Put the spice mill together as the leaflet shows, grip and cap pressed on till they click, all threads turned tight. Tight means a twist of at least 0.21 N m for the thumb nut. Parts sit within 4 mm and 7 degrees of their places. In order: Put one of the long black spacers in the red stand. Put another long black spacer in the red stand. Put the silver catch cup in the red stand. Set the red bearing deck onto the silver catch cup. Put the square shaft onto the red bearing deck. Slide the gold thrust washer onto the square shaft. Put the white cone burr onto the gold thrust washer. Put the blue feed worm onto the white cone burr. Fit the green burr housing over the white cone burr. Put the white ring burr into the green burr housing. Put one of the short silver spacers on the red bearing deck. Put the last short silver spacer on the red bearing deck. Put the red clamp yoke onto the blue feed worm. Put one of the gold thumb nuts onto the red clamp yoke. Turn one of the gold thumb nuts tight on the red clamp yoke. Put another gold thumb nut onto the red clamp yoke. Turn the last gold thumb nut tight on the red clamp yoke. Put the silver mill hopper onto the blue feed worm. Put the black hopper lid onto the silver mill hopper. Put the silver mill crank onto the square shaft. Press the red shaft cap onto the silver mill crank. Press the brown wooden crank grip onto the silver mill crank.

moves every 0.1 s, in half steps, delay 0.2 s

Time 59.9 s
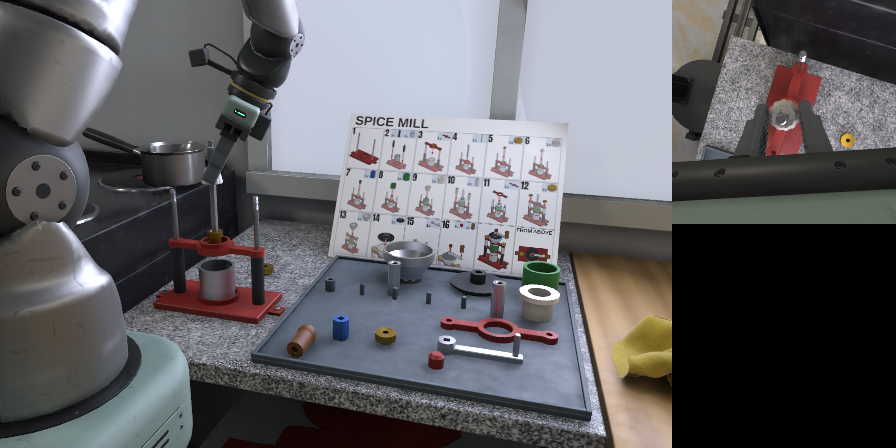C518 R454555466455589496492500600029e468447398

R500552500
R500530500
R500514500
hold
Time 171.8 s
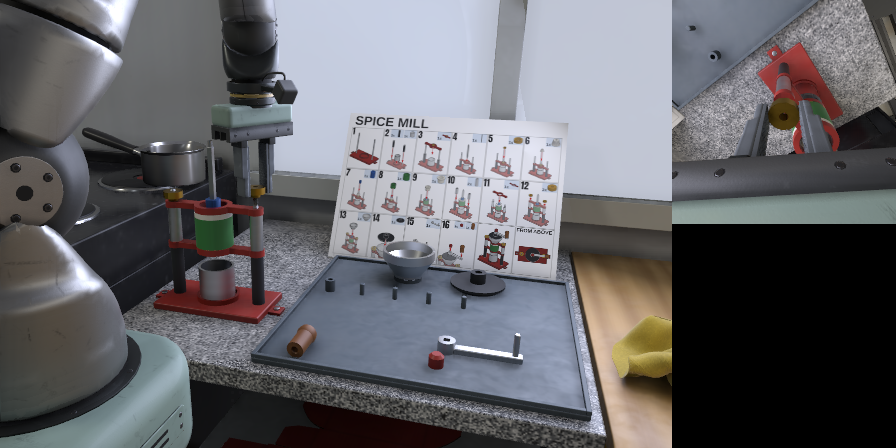C518 R472557460500600500427500432028e471443388

R500512500
R500508500
hold
hold
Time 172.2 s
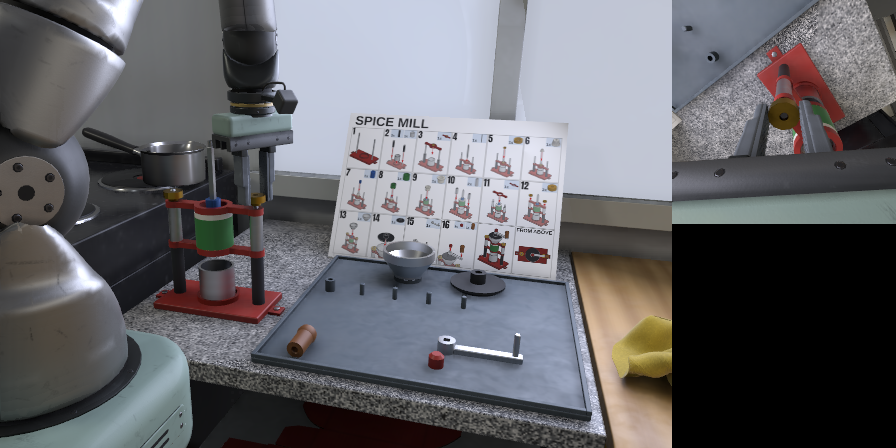C518 R472560460500600500427500432029e472444390

R500502498500544500500
R500502498500586500500
R498502498500600500500
R498502498500602500500
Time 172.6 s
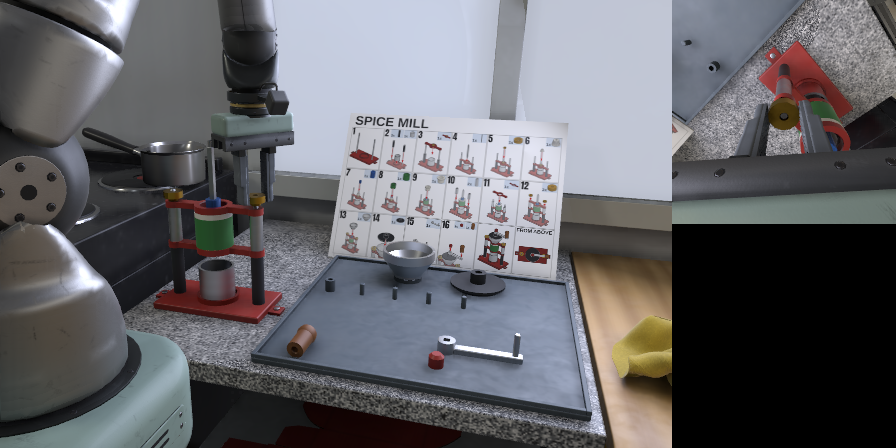C518 R472560460501600500409500459028e469444391

R498502498500602500500
R498502498500602500500
R496502499500604500500
R496502499500602500500
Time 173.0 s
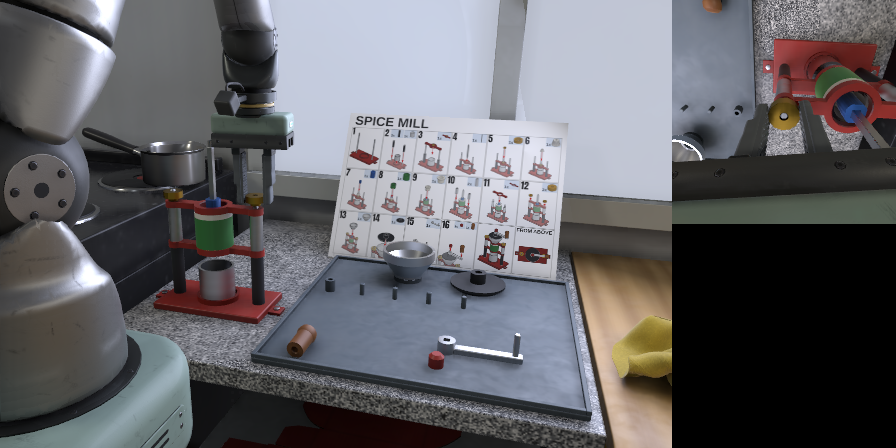C518 R472560460501600500403501525028e465443392

R496502499500602502500
R496502501500602502500e485500506
R496502501500602500500
R496502501500602502500
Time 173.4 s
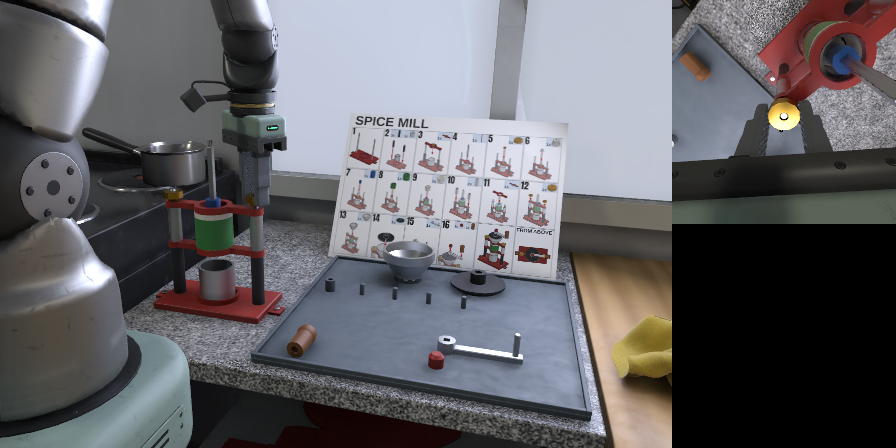C518 R472560460500600500450500586028e459442393

R496502501500602502500
R496502503500602500500
R496502503500602502500
R496502503500602502500
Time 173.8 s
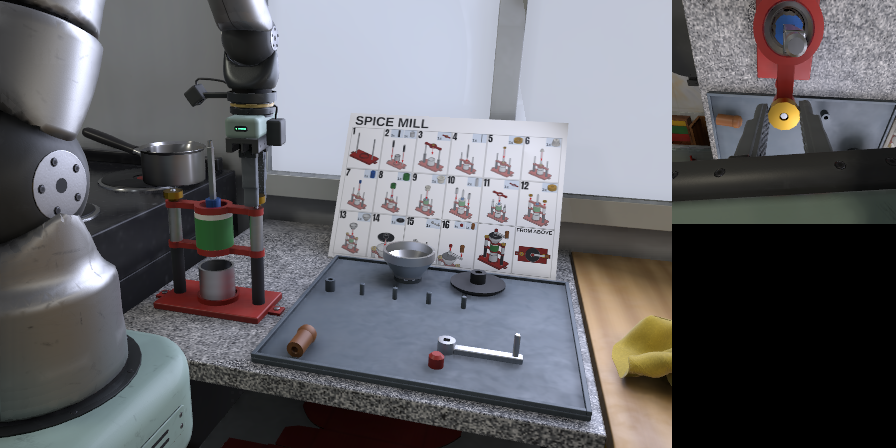C518 R472560460500600500525500597028e455442395

R496502503500602500500
R497502505500602500500
R497502505500602502500e487502508
R499502504500594502500
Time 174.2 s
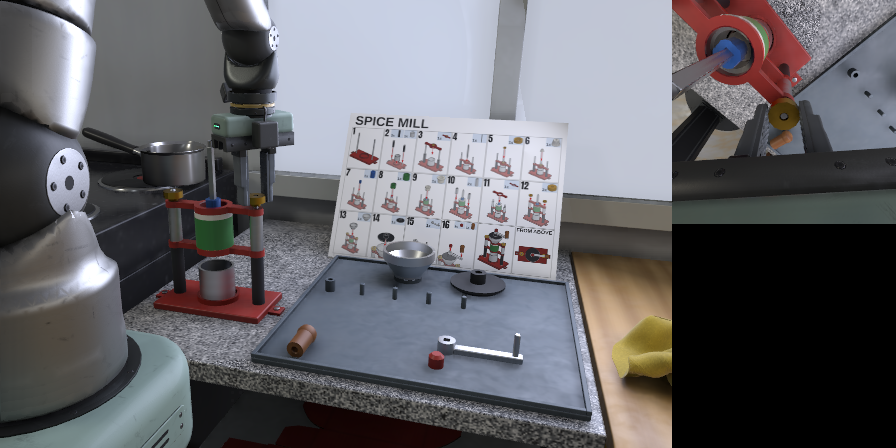C518 R472560460500600500586500551028e450442396

R499502504500558500500
R499502504500520500500
hold
hold
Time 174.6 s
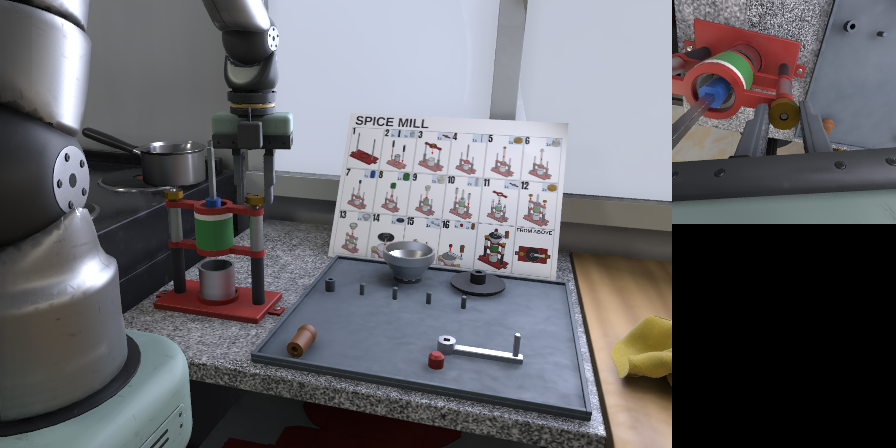C518 R472560460500600500600500499028e447442397

R500500500
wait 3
R500500500500500500510
hold
hold
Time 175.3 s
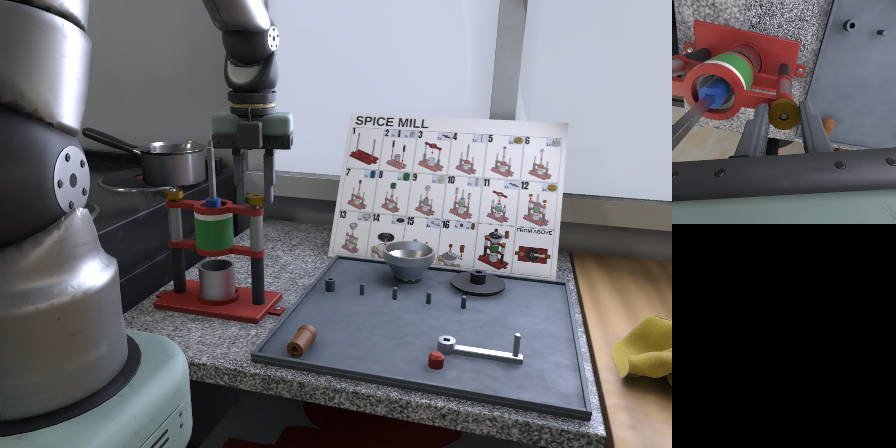C518 R472560460500600500600500498028e447442397

hold
R498500502500484500500
R498502502500442500500
R500502502500406502500
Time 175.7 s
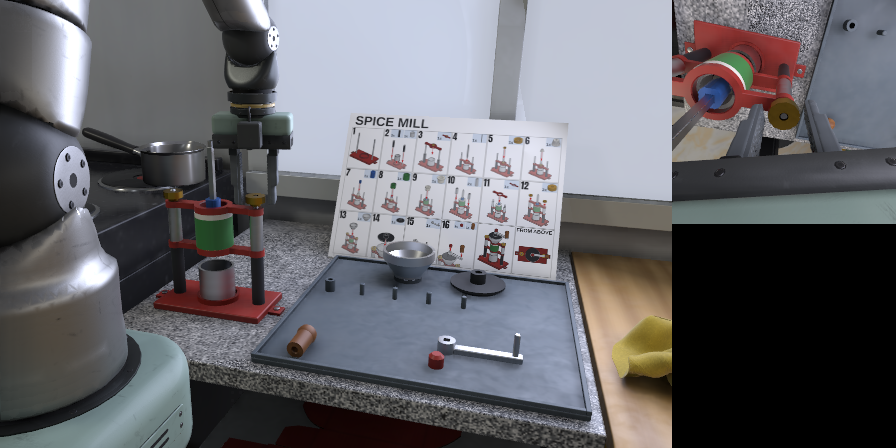C518 R472560460500600500600500498038e447442397

R500502502500394502500
R500500500502394500500
R500500500502394500500
R500498500500394500500
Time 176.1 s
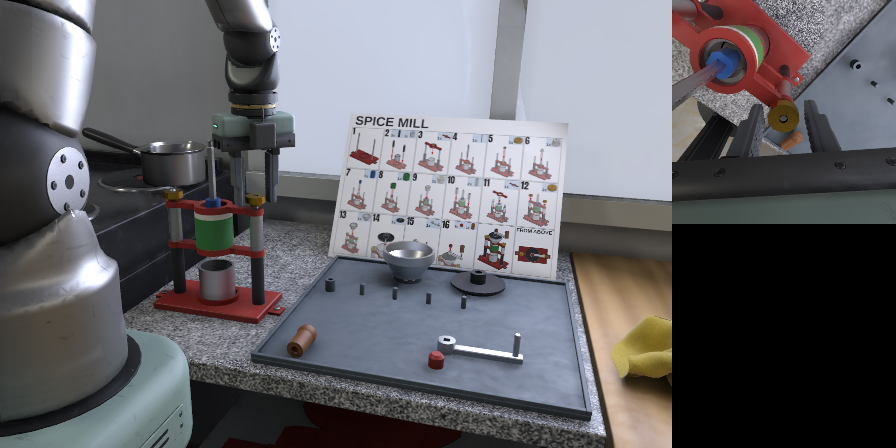C518 R472561461499600500583501556038e450442397

R500500500500394500500
R500500500500394500500
R500500500500394500500
R500500500500394500500e529502491
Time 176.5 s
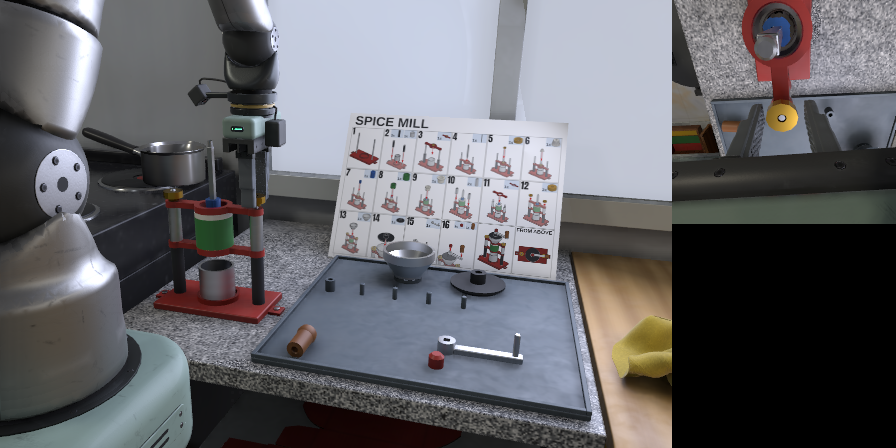C518 R472560461500600500516500599038e455442395

R500500498502394500500
R502500498502394500500
R500498500500392500500
R500500500500392500500
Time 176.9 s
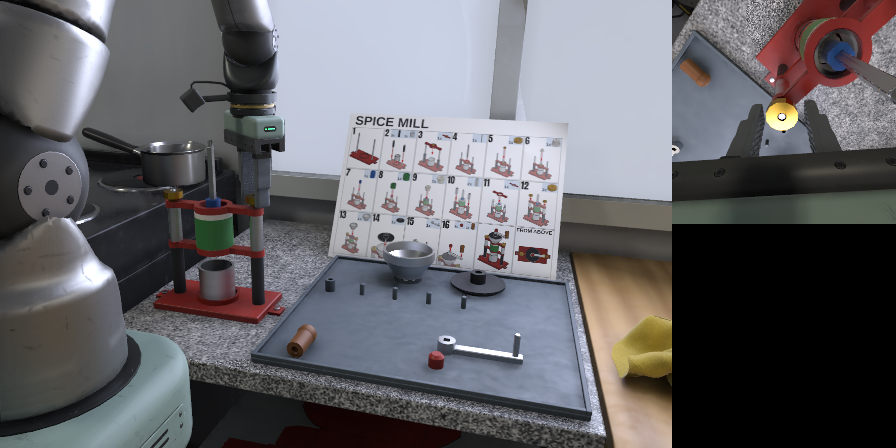C518 R472560460500600500438500579038e460442393

R500500500500394500500
R500500500500396500500
R500500500500394500500
R500500500500394500500
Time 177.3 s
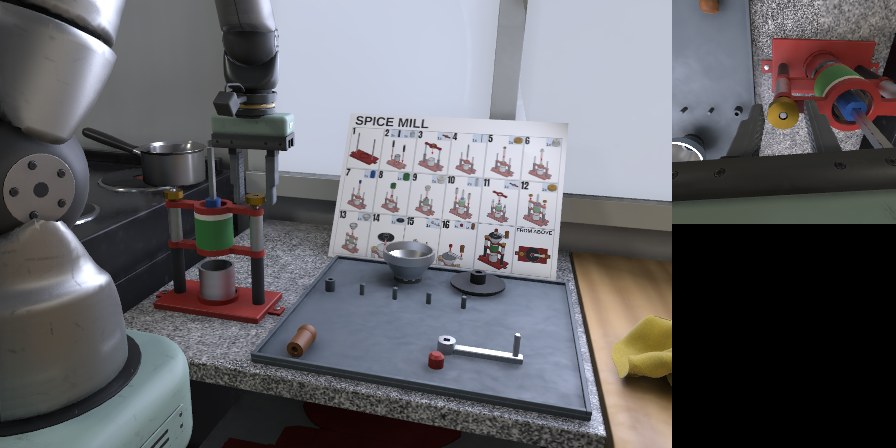C518 R472560460500600500400500508038e466443392

R500498500502394500500e535508490
R500500500502394500500
R502500500500394500500
R500500500500394500500
